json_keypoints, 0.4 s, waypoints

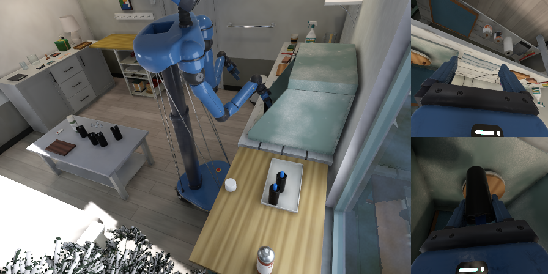R 506 91 1051, 42 8 -90, -18 98 1, 54. L 288 541 1050, 57 0 -82, 0 100 0, 94. Base. Camera 318 -1286 1993, -16 73 -66, 99 11 -12
{"right": {"points": [455.9, 81.4, 1159.4, 512.7, 54.9, 1050.6, 499.5, 127.5, 1051.1]}, "left": {"points": [220.1, 541.4, 1149.2, 288.0, 598.2, 1050.2, 288.0, 484.2, 1050.4]}, "base": [0.0, 0.0, 0.000]}

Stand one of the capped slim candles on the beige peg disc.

{"right": {"points": [560.9, 140.2, 1149.9, 622.0, 131.5, 1042.0, 596.1, 190.7, 1042.0]}, "left": {"points": [220.1, 541.3, 1149.3, 288.1, 598.0, 1050.3, 288.0, 484.0, 1050.5]}, "base": [-0.1, 0.0, 0.000]}
